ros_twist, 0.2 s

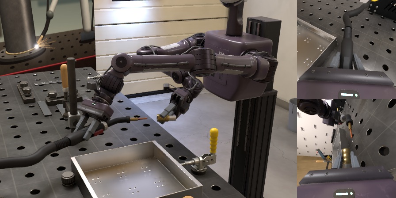R 507 205 95, 85 41 -31, -10 -46 -88, 24. L 819 224 95, 65 34 -68, 45 -89 -2, 40. Camera 1109 1347 647, -40 -85 -35, -91 42 1

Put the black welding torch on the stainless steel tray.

right_twist: {linear: {x: 0.000, y: 0.000, z: 0.000}, angular: {x: 0.00, y: 0.00, z: 0.00}}
right_gripper: {position: 0.000}
left_twist: {linear: {x: 0.040, y: -0.023, z: 0.091}, angular: {x: 0.13, y: -0.14, z: -0.27}}
left_gripper: {position: 0.030}
